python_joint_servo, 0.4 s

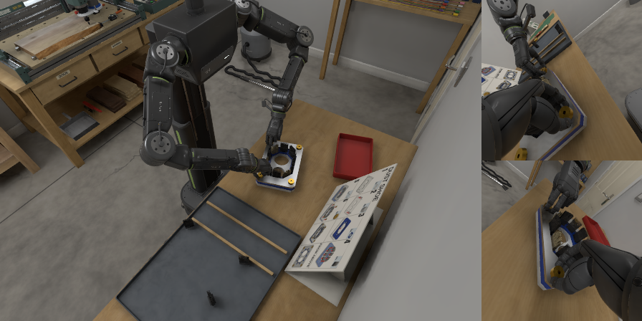R joints 55 53 -94 101 79 -30 -30, 427 -146 902, 0 -1 -100, 31 95 -1, 17, tips 14 25 104, 20 55 105, 5 53 105, -8 33 50, -18 33 45. L joints 55 41 -100 110 47 -34 8, 362 35 902, -1 1 -100, -27 96 1, 16, tips 10 -24 104, 21 -53 105, 4 -52 105, -8 -34 50, -18 -34 45. Torso joints 885. Base. Camera 823 -736 1873, -41 48 -78, 80 59 -5
right.servo_j([0.952, 0.918, -1.633, 1.755, 1.387, -0.525, -0.525])
right.gripper.move(0.017)
right.move_thumb(0.014, 0.025, 0.104)
right.move_index(0.020, 0.055, 0.105)
right.move_middle(0.005, 0.053, 0.105)
right.move_ring(-0.008, 0.033, 0.050)
right.move_little(-0.018, 0.033, 0.045)
left.servo_j([0.956, 0.711, -1.751, 1.924, 0.816, -0.601, 0.131])
left.gripper.move(0.016)
left.move_thumb(0.010, -0.024, 0.104)
left.move_index(0.021, -0.053, 0.105)
left.move_middle(0.004, -0.052, 0.105)
left.move_ring(-0.008, -0.034, 0.050)
left.move_little(-0.018, -0.034, 0.045)
torso.move(0.885)
base.move(0.000, 0.000, 0.000)

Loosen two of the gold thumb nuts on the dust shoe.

right.servo_j([1.023, 0.721, -1.605, 1.428, 1.913, -1.047, -1.631])
right.gripper.move(0.002)
right.move_thumb(0.013, 0.040, 0.100)
right.move_index(0.019, 0.045, 0.102)
right.move_middle(0.005, 0.044, 0.101)
right.move_ring(-0.008, 0.035, 0.048)
right.move_little(-0.018, 0.034, 0.044)
left.servo_j([0.502, 0.636, -1.385, 2.056, 0.057, -1.144, 1.032])
left.gripper.move(0.001)
left.move_thumb(0.015, -0.041, 0.099)
left.move_index(0.019, -0.043, 0.102)
left.move_middle(0.005, -0.045, 0.101)
left.move_ring(-0.008, -0.035, 0.048)
left.move_little(-0.018, -0.035, 0.044)
